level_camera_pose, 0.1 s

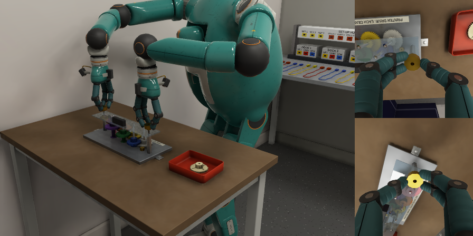R -266 398 1190, 1 100 0, 30 0 96, 18, tips 0 -18 145, 12 16 146, -12 18 147. L -86 393 1002, 1 100 0, 66 0 -76, 19, tips 0 18 145, 12 -17 146, -12 -19 146. Base. Camera 506, 0 35 94, 100 0 0
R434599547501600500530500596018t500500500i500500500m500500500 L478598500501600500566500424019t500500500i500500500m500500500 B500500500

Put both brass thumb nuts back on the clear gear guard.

R433600547501600500530500596003t500515494i500488496m500487496 L478599500501600500566500424004t500486494i500512496m500513495
